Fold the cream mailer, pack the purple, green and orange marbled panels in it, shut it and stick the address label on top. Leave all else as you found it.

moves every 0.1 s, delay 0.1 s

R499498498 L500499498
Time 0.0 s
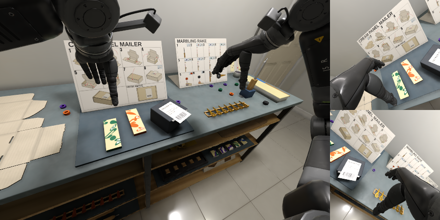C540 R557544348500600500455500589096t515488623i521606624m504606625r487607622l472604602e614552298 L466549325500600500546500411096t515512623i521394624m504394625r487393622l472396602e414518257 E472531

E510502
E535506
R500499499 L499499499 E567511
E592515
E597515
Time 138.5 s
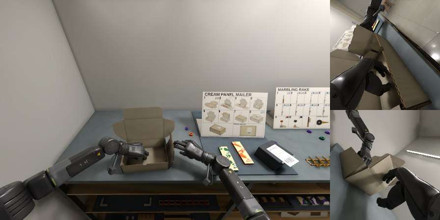C535 R517645361437552558442419509053t515513624i523580625m506581625r490540566l479539559e580631260 L465658356502594535400505491025t515473624i524433626m506434625r490460566l478461560e394601280 E500535

R474488498501498502500
R473490498
R474493498499499498500
R478497500497500494500i501502500
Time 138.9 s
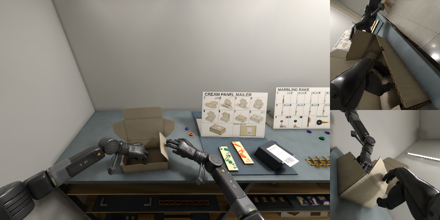C535 R507641360435550557443418506053t515513624i523580625m506581625r490540566l479539559e576631261 L465658356502594535400505491025t515473624i524433626m506434625r490460566l478461560e394601280 E500535

R484500502495500489500 Li503481501
R489503503493500485500e521484519
R492504504492500482500i501501500e526477526 L502510499
R494505503492499480500e525472531
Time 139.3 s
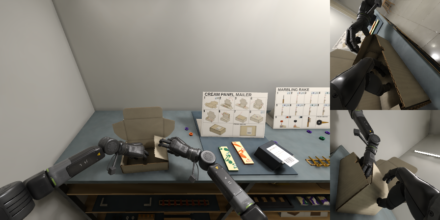C535 R500641360441561553433426511054t515512624i524581625m506581625r490540566l479539559e580628266 L465658356501594535400505491025t515473624i524432625m506434625r490460566l478461560e394601280 E500535

R494506503492498480500t501501500
R494508503492498481500 L502510499
R494508502493497481500i501499500 Li503483503
R494509502494497480500
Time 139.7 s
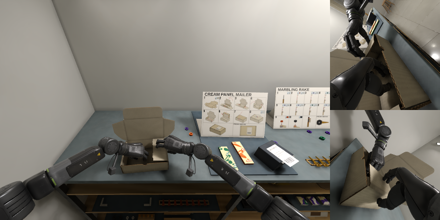C535 R498644360459579545416448516055t514512624i524582625m506581625r490540566l479539559e588617278 L465658356501594535400505491025t515473624i524432625m506434625r490460566l478461560e394601280 E500535

R495507502495497482500t502502500
R498505502496498490500i500498500
R500502501
R501502501499500500500t502503501i499498501
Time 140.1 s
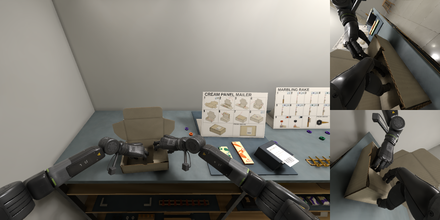C535 R497646360477589539406469515055t514511624i525582625m506581625r490540566l479539559e586611286 L465658356502594535400505491025t515473624i524433625m506434625r490460566l478461560e394601280 E500535

hold
Rt502504500
Rt501502500
R500501501500500500500t501508499i500496499m500496499r500500499
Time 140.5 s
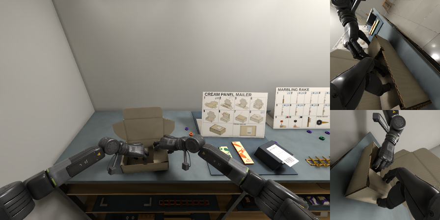C535 R497647360477590538406469515054t515512625i524581626m506581625r490540566l479539559e585611286 L465658356502594535400505491025t515473624i524433626m506434625r490460566l478461560e394601280 E500535

R500502501499499494500t501507499r500500498l500500499
R499504501499499487500t501508499l500500498
R498504501499498482500r500500498
R498505500498498481500t501507500i500495500m500498501
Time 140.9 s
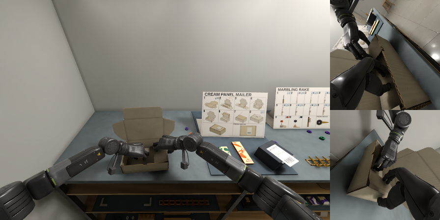C535 R497648360486592537403480515049t514515624i524579625m506577624r490540564l479539558e584610288 L465658356502594535400505491025t515473624i524433625m506434625r490460566l478461560e394601280 E500535

R499505500498498481500t501508500i500495500m500497500
R499505500498498481500t501509500i500494500m500496500r500501499l500501499
R499506500498498481500t502511498i500494499m500495499
R499507500498498480500t502512498i499493499m500495499r500500498
